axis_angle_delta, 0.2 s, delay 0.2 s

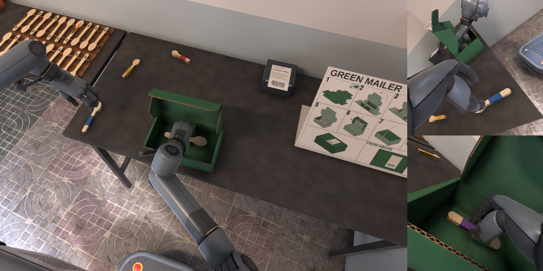R 614 31 806, 30 2 -96, 95 6 30, 12, tips 17 29 124, 24 57 125, 6 58 125, -14 58 121. L 584 386 880, 1 -1 -100, -9 100 -1, 46, tips 17 -16 124, 26 -78 125, 6 -78 125, -15 -78 121. Base. Camera 209 -184 1659, 45 15 -88, 32 -95 0

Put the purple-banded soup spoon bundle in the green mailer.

right position: 0.0 -0.1 -0.1; gripper: 1.4; thumb: 0.0 -0.1 0.0; index: 0.0 0.1 0.0; middle: 0.0 0.1 0.0; ring: 0.0 0.2 0.0
left position: 0.0 0.0 0.0; gripper: 4.6; thumb: 0.0 0.1 0.0; index: 0.0 0.0 0.0; middle: 0.0 0.0 0.0; ring: 0.0 0.0 0.0
base: 0.0 0.0 0.0
